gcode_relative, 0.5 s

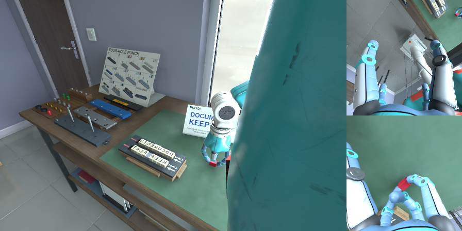R 190 -479 40, 0 1 -100, -6 100 1, 73, tips 0 -104 100, 16 0 124, 0 -17 79, -17 0 124. L 348 -67 477, 0 0 -100, 0 -100 0, 126, tips 0 73 123, 73 0 123, 0 -73 123, -73 0 123. Base. Head -60 32. Camera 120 -78 465, 42 -73 -53, -87 -50 0

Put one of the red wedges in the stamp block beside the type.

T1 G91 G1 X13.5 Y3.7 Z13.2 A0.0 B0.1 C-4.8 S72.8
